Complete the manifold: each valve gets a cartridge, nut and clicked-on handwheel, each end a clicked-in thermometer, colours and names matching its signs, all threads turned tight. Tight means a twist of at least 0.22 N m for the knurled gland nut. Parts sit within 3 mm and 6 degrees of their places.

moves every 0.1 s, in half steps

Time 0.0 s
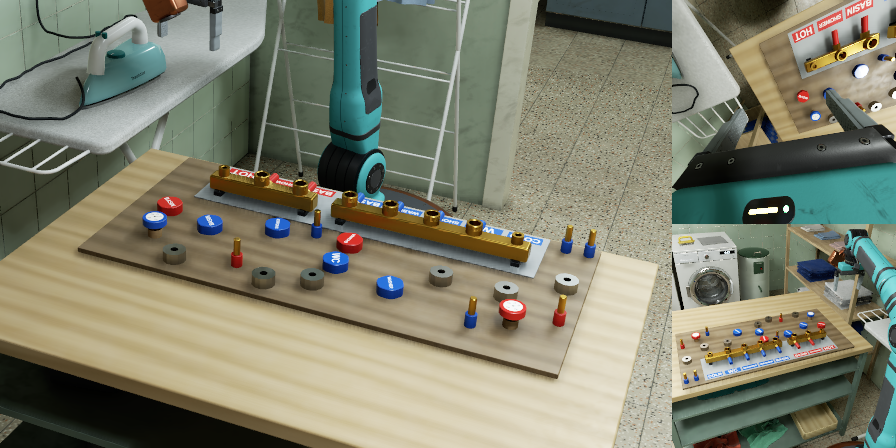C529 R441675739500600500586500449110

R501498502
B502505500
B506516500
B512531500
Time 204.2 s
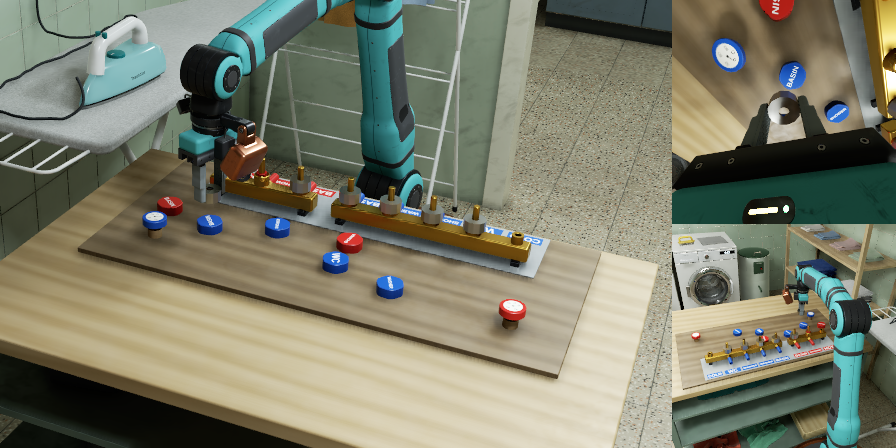C529 R457727683499600499562501578039

R573454615502370499500
R572456615502372499500
R571464613502376500500
R564476606502382500500
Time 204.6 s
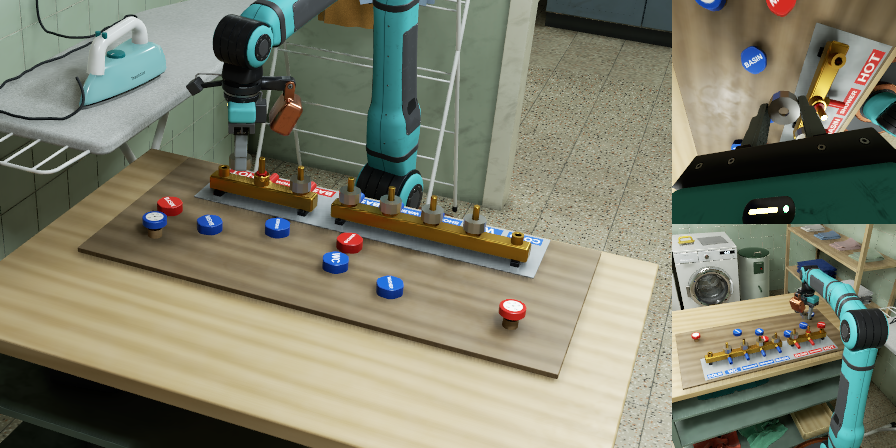C529 R470719705500600500482500598039

R553488587500392500500
R538496563500404500500
R523498536500434500500
hold
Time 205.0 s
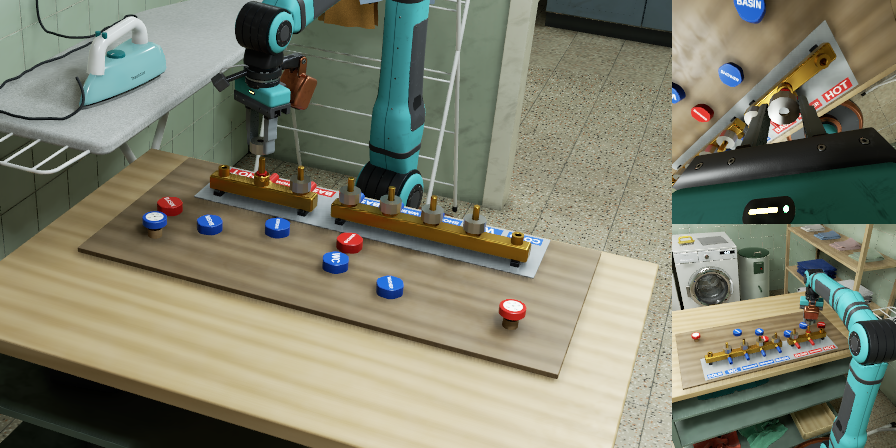C529 R478717717500600499431501573039

hold
hold
hold
R501508501
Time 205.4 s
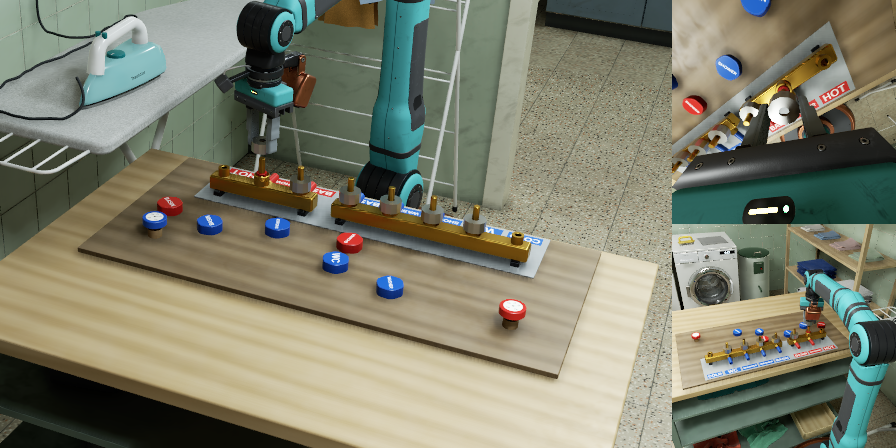C529 R478717718500600500428500569039

R503520503
R503524503
R501524501
R501528501
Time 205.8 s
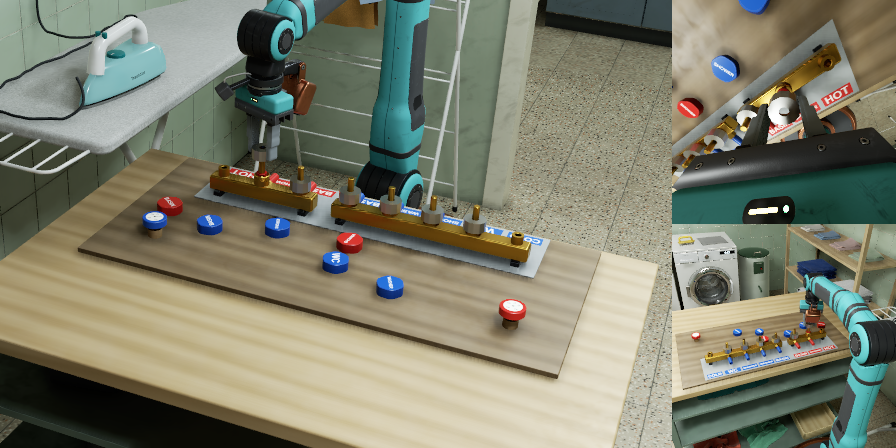C529 R478722718500600500428500569039

R501536501
R501540501
R501538501
R501534501
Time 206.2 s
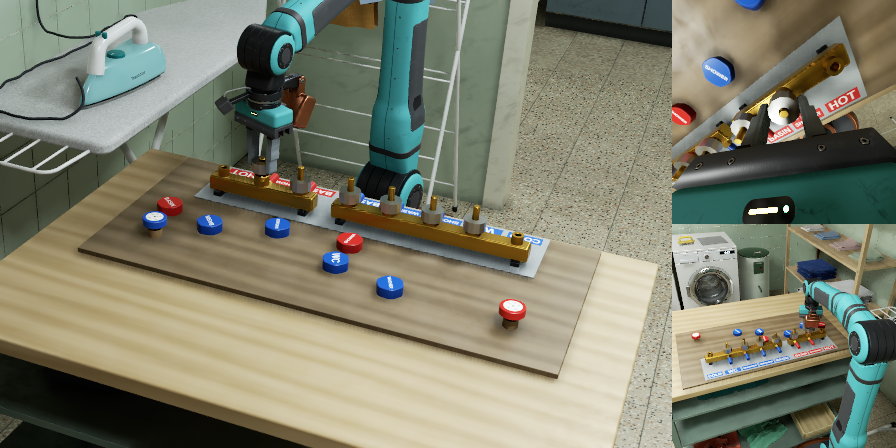C529 R478729718500600500428500569039

R500526500500508500500
R501516501500546500500
R501508501500590500500
R500500503500624500500
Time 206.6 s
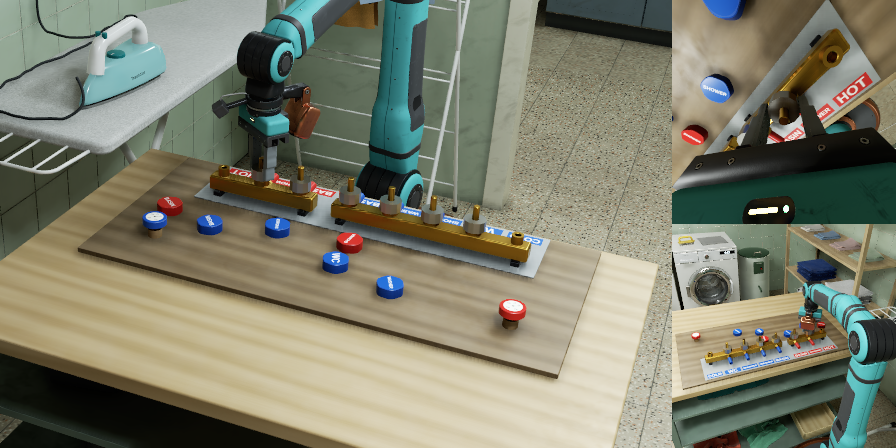C529 R478732717500600500445500583039

R499500502500638500500
R499500502500642500500
R500500502500644500500
R500500502500644500500
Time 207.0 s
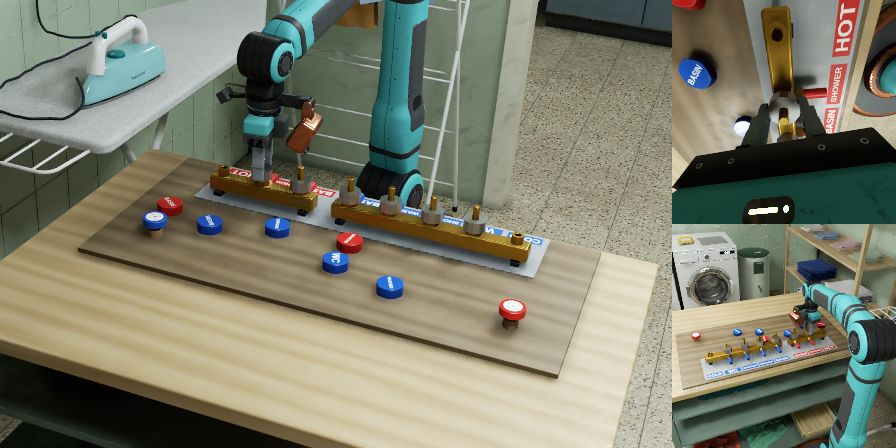C529 R478732717500600500534500594039

R500500500500642500500
R500500500500642500500
R498500501500642500500
R499500502500642500500
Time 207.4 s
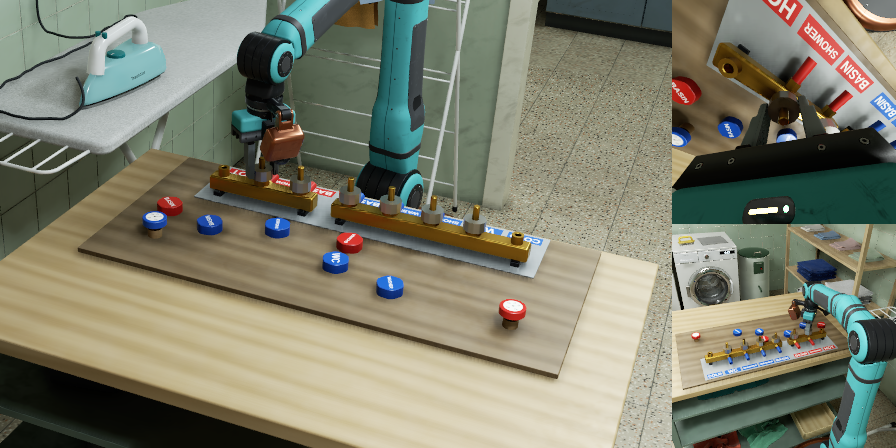C529 R478732717500600500593500538039

R499500502500642500500
R499500502500642500500
R498500502500642500500
R498500502500642500500
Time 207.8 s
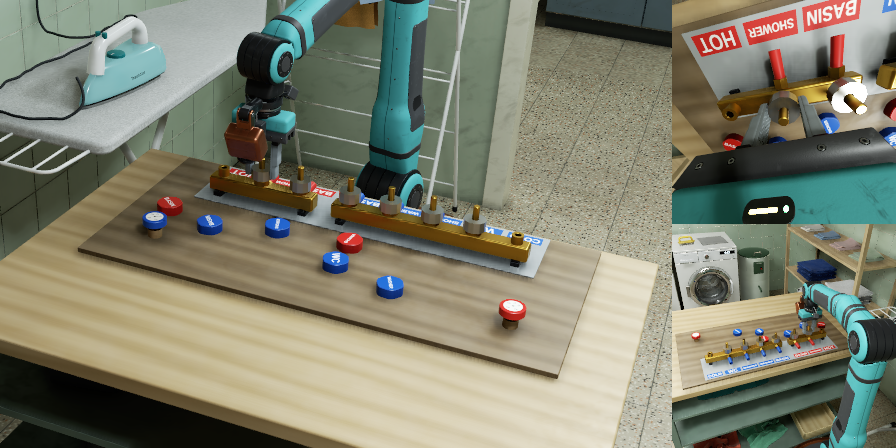C529 R478732717500600500590500457039

R498500501500642500500
R498500501500642500500
R499500501500642500500
R499500502500642500500
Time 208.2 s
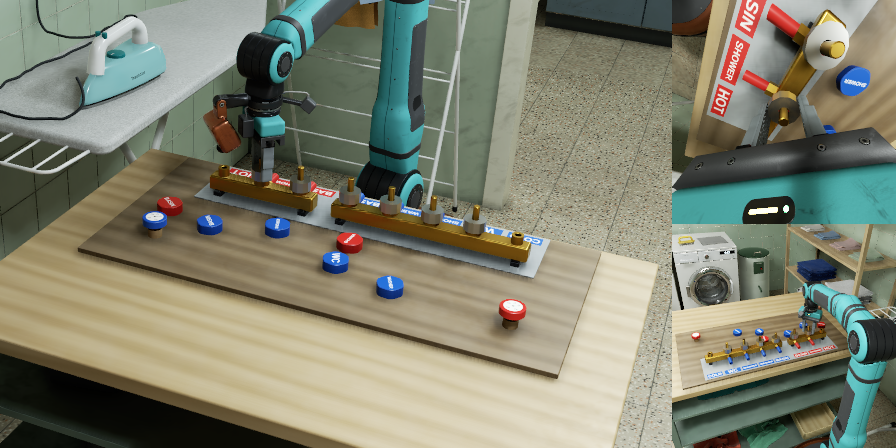C529 R478732717500600500528500404039

R499500502500642500500
R500498502500642500500
R498498502500642500500
R499498502500642500500
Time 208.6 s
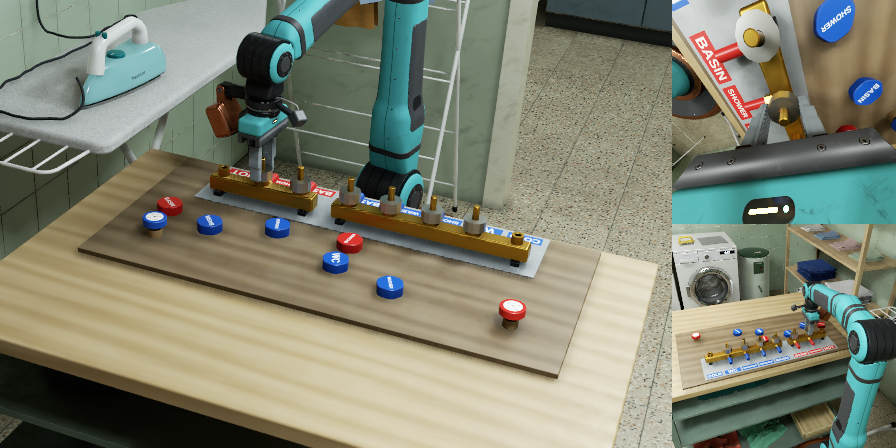C529 R478732717500600500448500415039

R499498503500642500500
R500498503500642500500
R500498503500642500500
R499498502500642500500
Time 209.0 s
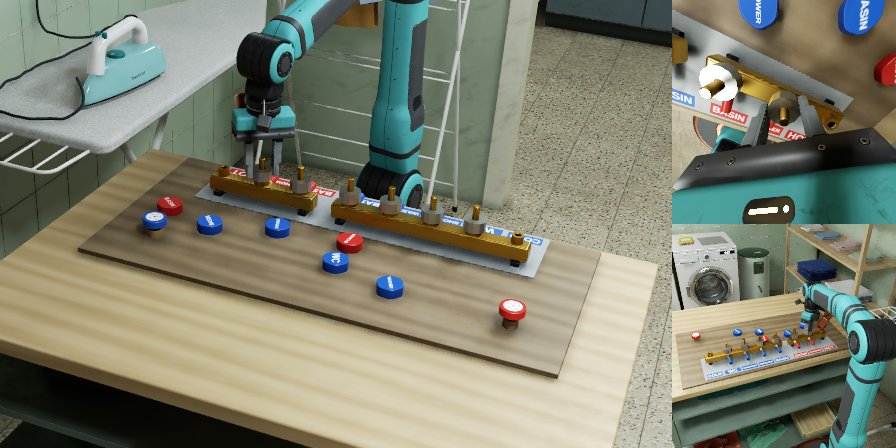C529 R478732717500600500402500482039

R499498502500634500500
R500498502500596500500
hold
hold
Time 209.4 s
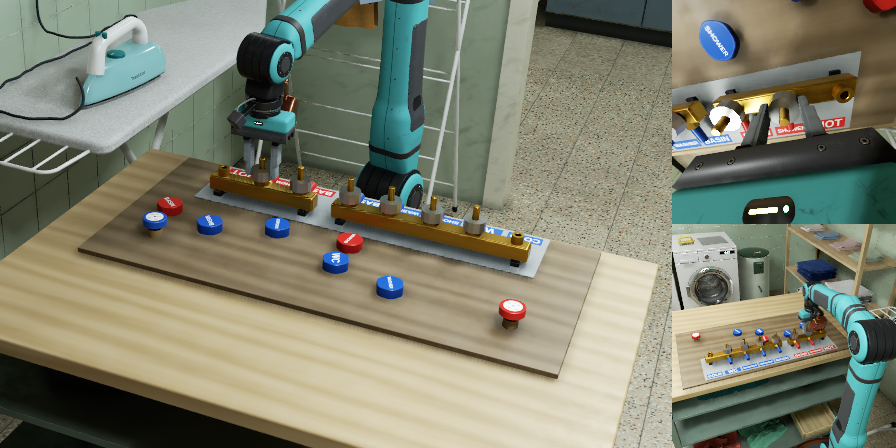C529 R478732717500600500406500533039

R499498503500504500500
hold
hold
hold
R501498502500500500510
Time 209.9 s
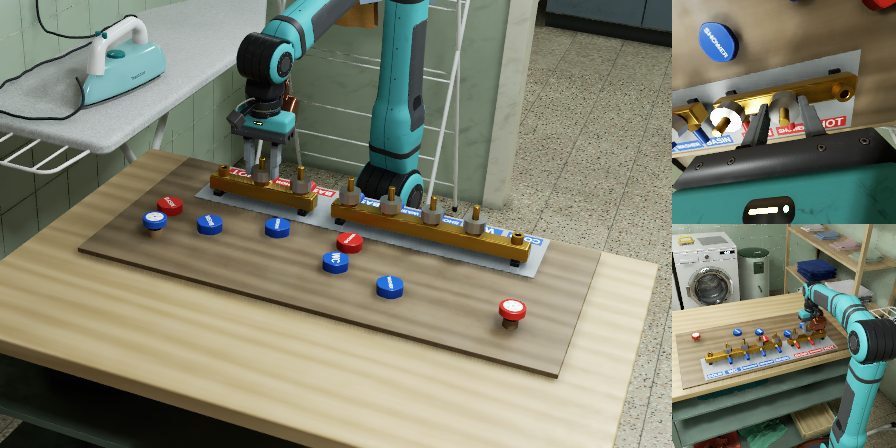C529 R478732717500600500406500535039

hold
hold
R501498502
R501498502500474500500
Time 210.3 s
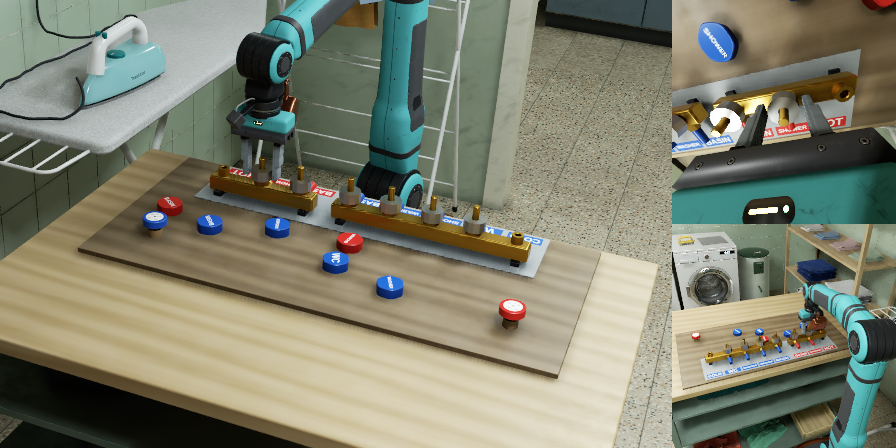C529 R478732718500600500406500534049

R501498502500432500500
R500498500500392500500
R500498500500372500500
R500498500500366502500
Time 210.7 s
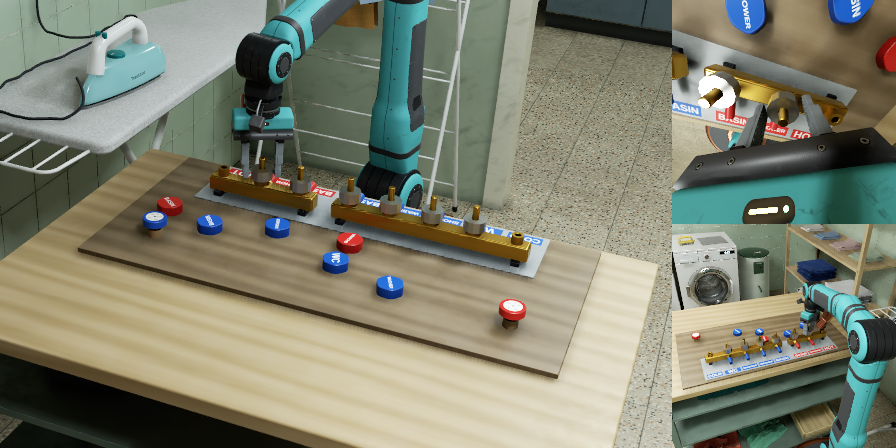C529 R478732717500600500403501475049

R502498502500364502500
R501496503500364500500
R501496503500364500500
R501498501500364500500
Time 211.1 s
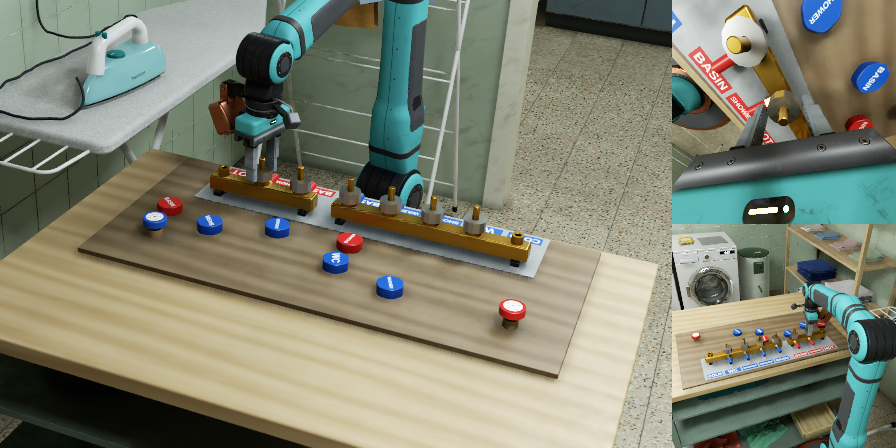C529 R478732717500600500451500413049

R501498502500364500500
R501498502500364500500
R500498502500364500500
R500498502498364500500
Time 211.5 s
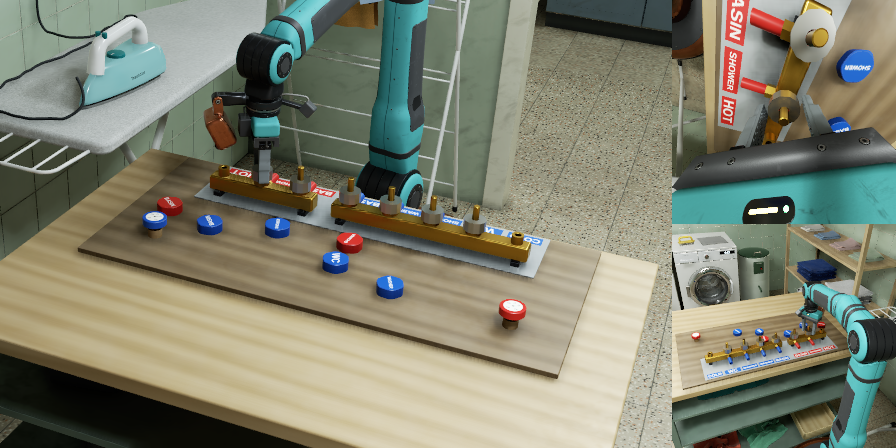C529 R478732718500600501529501404049

R502498502498364500500
R502498501498364499500
R502498501500362500500
R501498501500362500500
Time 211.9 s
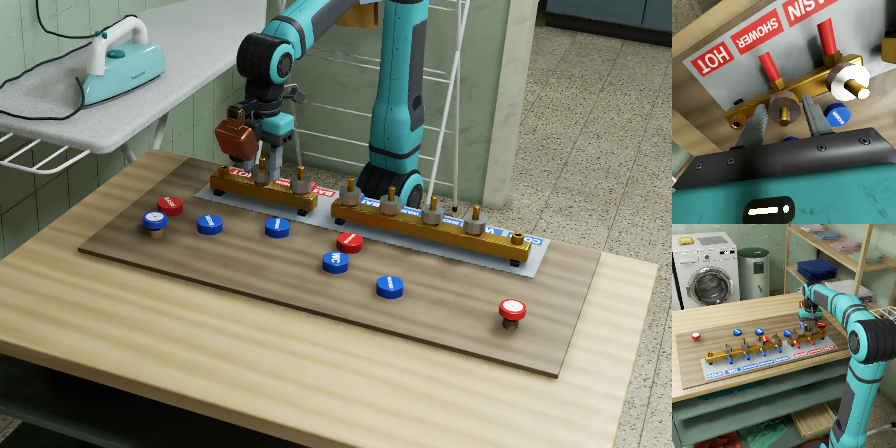C529 R478732717500600500589500455049

R501496502500364500500
R501496502500364500500
R500498502500364500500
R500498502500364500500
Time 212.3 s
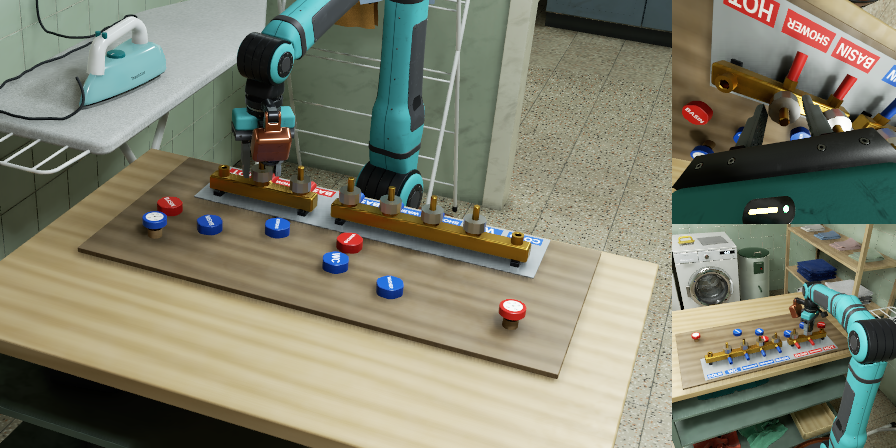C529 R478732718500600500594500533049

R500498502500364500500
R502498501500364500500
R502498501500364500500
R501498501501364499500
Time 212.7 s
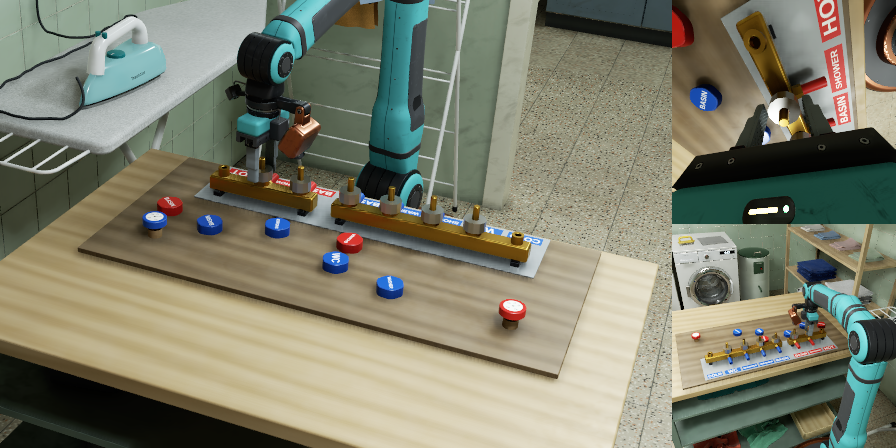C529 R478732718500600500542500591049

R501496502502364499500
R500498500500388500500
R500498500500430500500
hold
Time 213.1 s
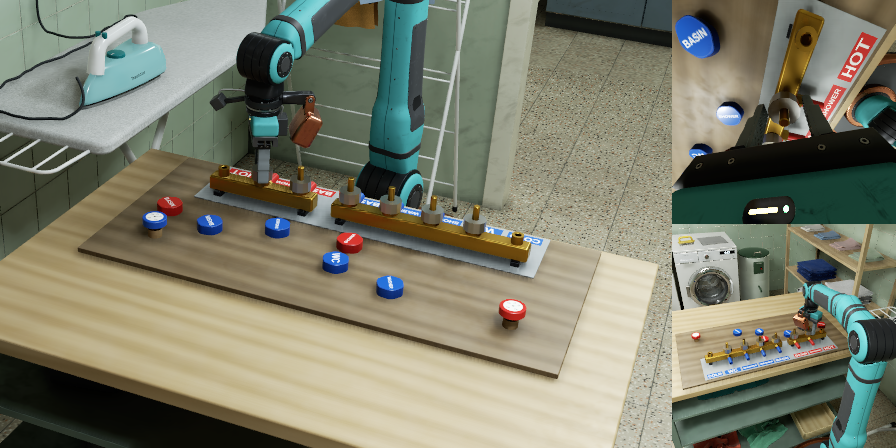C529 R478732717500600500484500599049

hold
R502498502500500500460
R502498502500500500460
R502498502500500500460
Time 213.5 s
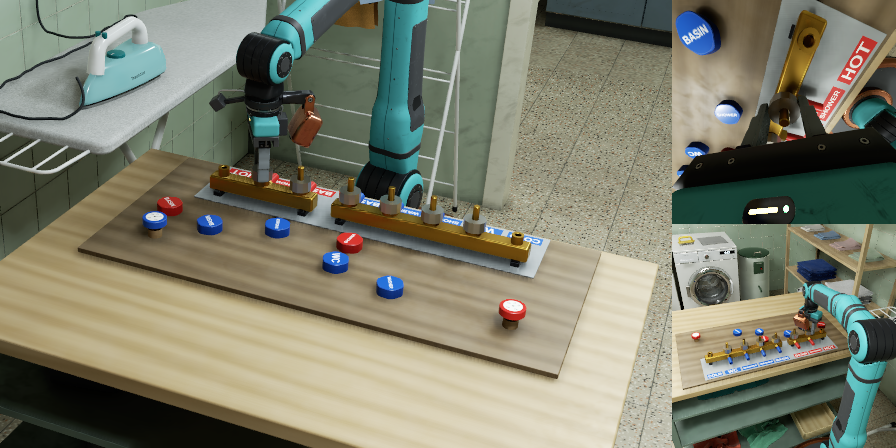C529 R478732717500600500482500598039

hold
R502498502500524500500
R502498502500568500500
R502498502500606500500
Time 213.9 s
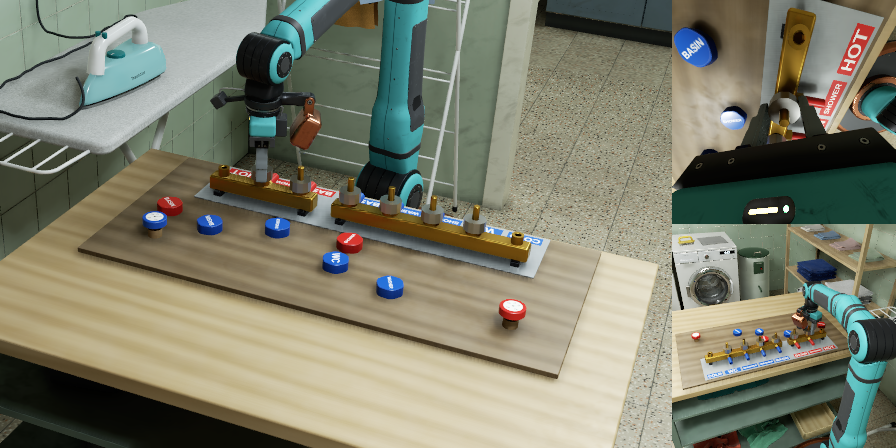C529 R478732717500600500504500600039

R502498502500628500500
R502498502500634500500
R503498501500636500500
R501498502500636500500
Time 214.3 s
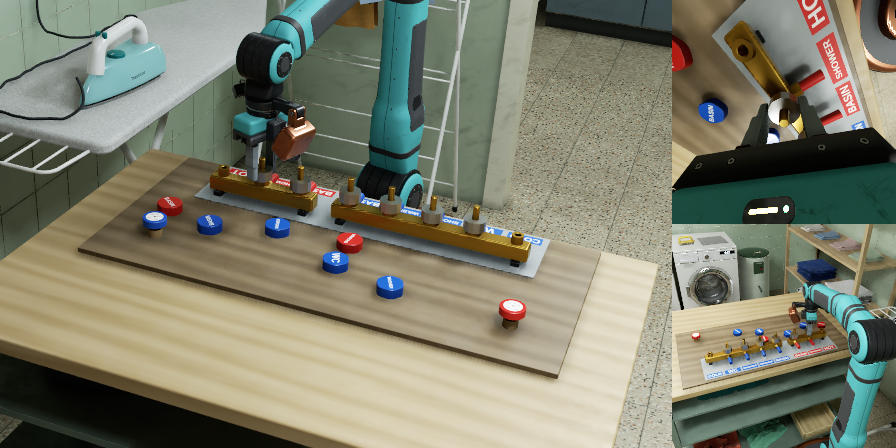C529 R478732718500600500573500568039

R500498500500636500500
R500498500500636500500
R500498500500638500500
R500498500500638500500
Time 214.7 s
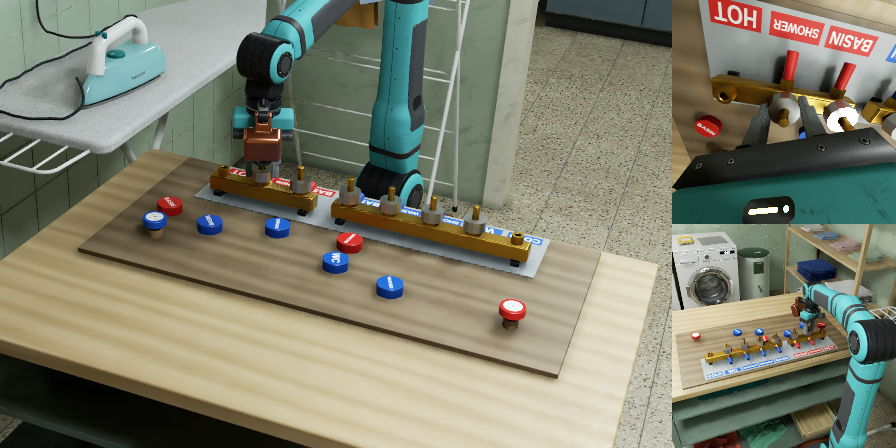C529 R478732718500600500600500494039

R500498500500636500500
R500498500500636500500
R500498500500636500500
R497498499500636500500
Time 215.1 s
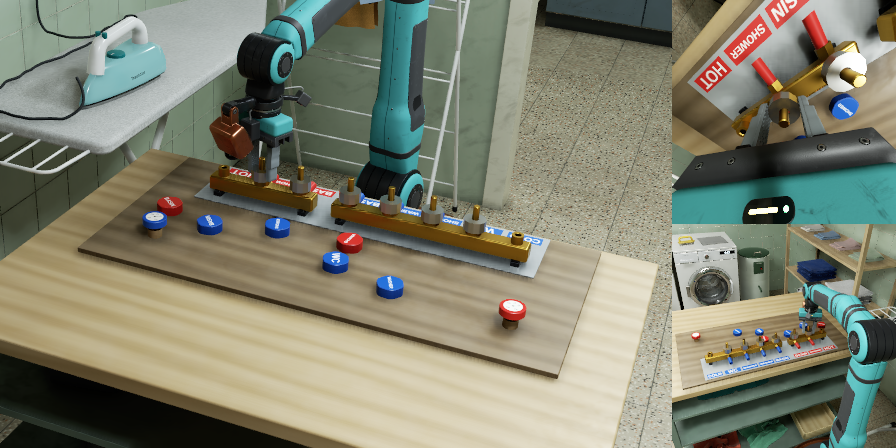C529 R479732718500600500565500424039

R497498500500636500500
R497498501500636500500
R497498501500638500500
R498498502500638500500
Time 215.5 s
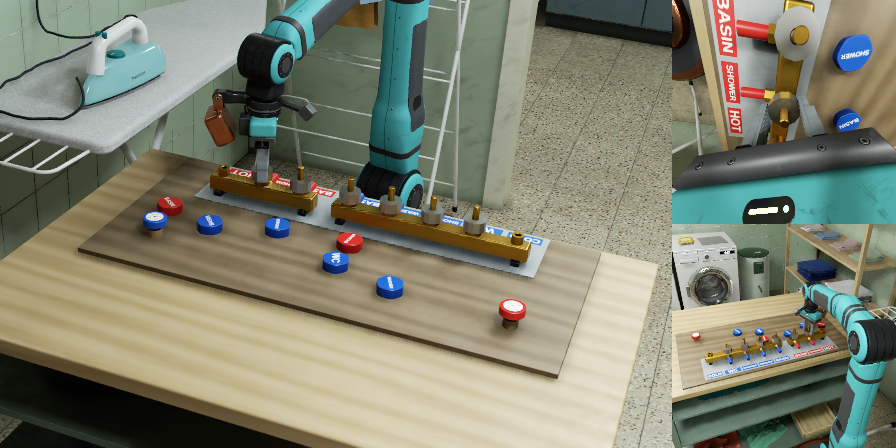C529 R479732717500600500500500400039

R498498502500636500500
R498498502500636500500
R497498503500636500500
R497498502500636500500
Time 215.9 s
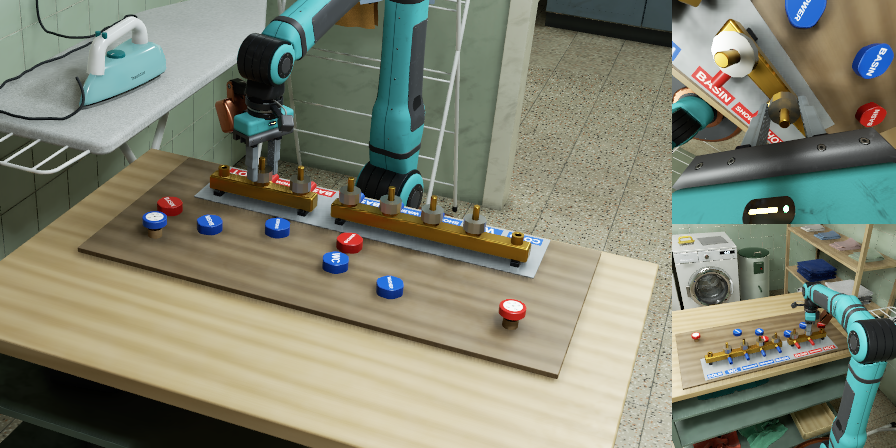C529 R479732717500600500428500431039

R497498503500636500500
R498498503500636500500
R499498504500638500500
R499498504500614500500
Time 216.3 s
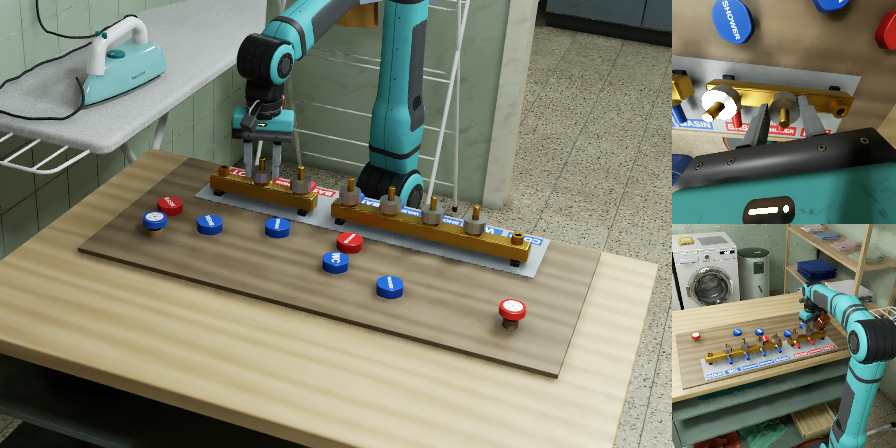C529 R478732717500600500401500514039

R500498504500570500500
hold
hold
hold
hold
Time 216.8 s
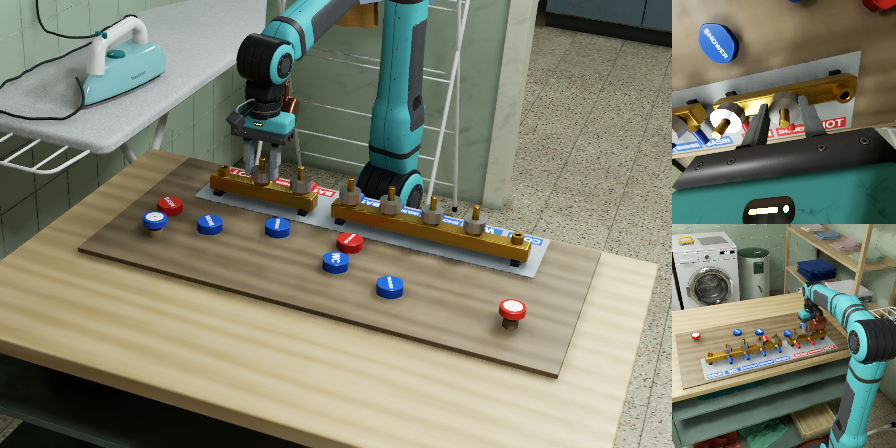C529 R478732717500600500406500534039

R499498504500500500510
hold
hold
hold
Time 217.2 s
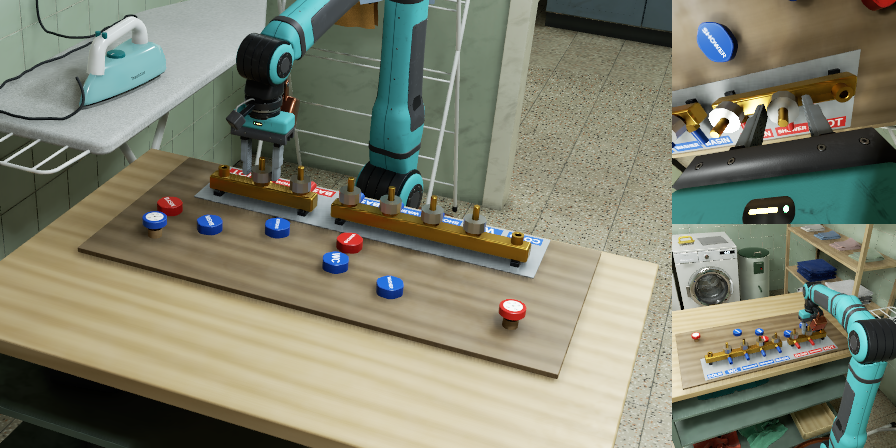C529 R478732718500600500406500534049

R500498500500474500500
R500498500500430500500
R503498501500388500500
R502498502500366500500
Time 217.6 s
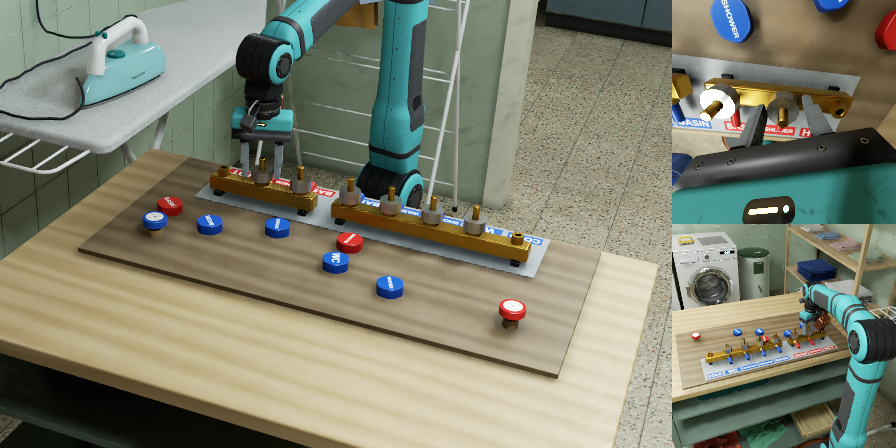C529 R478732717500600500400500503049

R502498502500360500500
R500496502500358500500
R501498503500358500500
R502498501499358502500
